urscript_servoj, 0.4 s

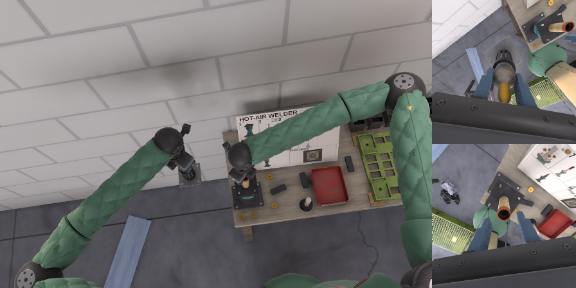R joints 85 27 -103 117 79 -79 58, 603 37 315, 0 0 -100, 55 -83 0, 46. L joints 82 54 -84 119 85 -91 7, 675 227 436, 0 -1 -100, -84 -54 0, 37. Torso joints 894. Camera 209 124 1621, 39 -2 -92, -32 -94 -11
servoj([1.4827, 0.4696, -1.7895, 2.0394, 1.3709, -1.3762, 1.0141]) # right
rq_move(148) # right
servoj([1.4287, 0.9508, -1.4651, 2.0810, 1.4866, -1.5884, 0.1290]) # left
rq_move(169) # left
set_torso([0.894])

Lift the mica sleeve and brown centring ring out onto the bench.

servoj([1.4498, 0.4650, -1.8062, 2.0200, 1.3345, -1.3593, 1.0178]) # right
servoj([1.4298, 0.9504, -1.4644, 2.0809, 1.4878, -1.5896, 0.1293]) # left
rq_move(188) # left
